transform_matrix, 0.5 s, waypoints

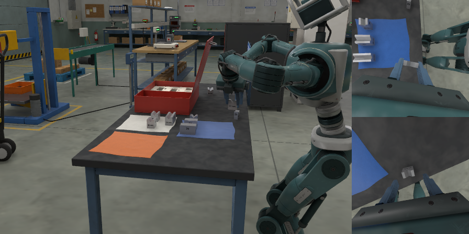R 381 -124 80, 0 0 -100, 0 -100 0, 65. L 330 193 167, 1 -47 -88, -100 0 -1, 35. Base. Camera -26 1554 503, 40 -87 -28, -91 -41 1
right matrix: 1.000 0.003 -0.003 0.381 0.003 -1.000 -0.003 -0.124 -0.003 0.003 -1.000 0.080; gripper: 0.065
left matrix: 0.000 -1.000 0.007 0.330 -0.882 -0.004 -0.472 0.193 0.472 -0.006 -0.882 0.167; gripper: 0.035
base: 0.000 0.000 0.000

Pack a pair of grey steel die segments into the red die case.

right matrix: 1.000 -0.006 0.002 0.391 -0.006 -1.000 -0.009 -0.120 0.002 0.009 -1.000 0.031
left matrix: 0.001 -1.000 0.010 0.331 -0.881 -0.005 -0.472 0.193 0.472 -0.008 -0.881 0.167; gripper: 0.001
